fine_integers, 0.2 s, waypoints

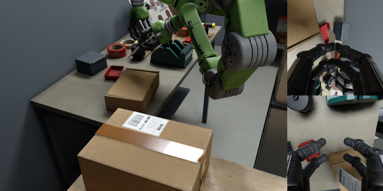R 550 -147 186, -7 0 -100, -100 6 7, 33, tips 19 -25 146, 18 25 147, -18 25 147, -18 -24 146. L 477 -22 213, 82 -5 -57, 57 -3 82, 0, tips 18 3 145, 18 -6 145, -18 -5 146, -18 4 146. Base. Camera -39 948 665, 40 -73 -55, -89 -45 -5
54981,-14654,18607,21228,-22487,-772,3322,1860,-2456,14637,1842,2466,14667,-1842,2470,14664,-1842,-2416,14627,47669,-2192,21333,16794,15855,8294,0,1836,342,14533,1842,-596,14504,-1842,-544,14605,-1842,390,14572,0,0,0

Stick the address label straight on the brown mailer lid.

55114,-14738,18540,21220,-22493,-775,3329,1858,-2478,14641,1842,2459,14627,-1842,2467,14624,-1842,-2449,14626,47799,-2267,21275,16793,15856,8292,0,1836,-2657,12427,1842,3497,11147,-1842,3910,10884,-1842,-3983,10922,-714,94,352
